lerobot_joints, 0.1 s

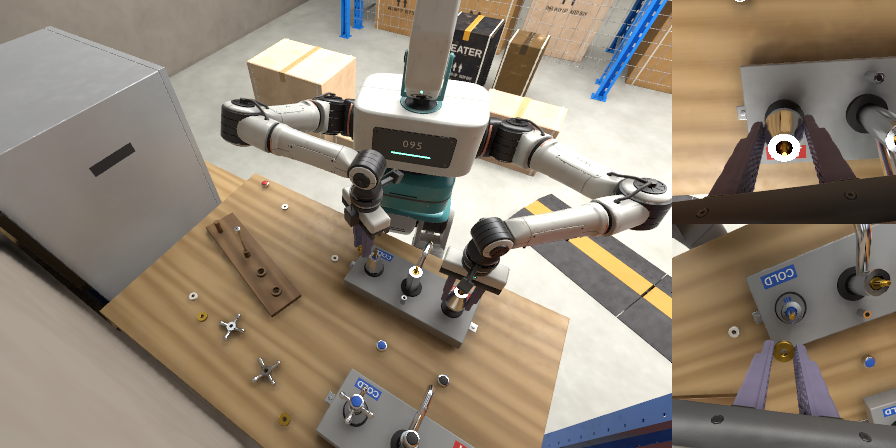R joints 117 27 -98 111 -67 86 127, 370 -70 166, 0 0 -100, 72 70 0, 25. L joints 105 46 -101 113 -81 85 -125, 413 182 90, 0 0 -100, -20 -98 0, 47. Torso joints 341. Base. Camera 859 17 870, -60 -19 -78, -27 96 -3
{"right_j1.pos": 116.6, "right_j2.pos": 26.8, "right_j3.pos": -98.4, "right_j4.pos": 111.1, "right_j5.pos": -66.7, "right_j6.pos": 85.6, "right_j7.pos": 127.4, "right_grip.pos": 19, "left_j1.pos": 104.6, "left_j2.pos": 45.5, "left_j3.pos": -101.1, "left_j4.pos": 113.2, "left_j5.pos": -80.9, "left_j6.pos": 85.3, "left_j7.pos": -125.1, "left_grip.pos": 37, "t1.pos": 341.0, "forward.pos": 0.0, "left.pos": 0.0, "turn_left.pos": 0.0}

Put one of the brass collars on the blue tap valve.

{"right_j1.pos": 117.8, "right_j2.pos": 22.6, "right_j3.pos": -96.7, "right_j4.pos": 111.0, "right_j5.pos": -64.5, "right_j6.pos": 85.3, "right_j7.pos": 132.6, "right_grip.pos": 12, "left_j1.pos": 104.6, "left_j2.pos": 45.5, "left_j3.pos": -101.1, "left_j4.pos": 113.2, "left_j5.pos": -80.9, "left_j6.pos": 85.3, "left_j7.pos": -125.1, "left_grip.pos": 28, "t1.pos": 341.0, "forward.pos": 0.0, "left.pos": 0.0, "turn_left.pos": 0.0}
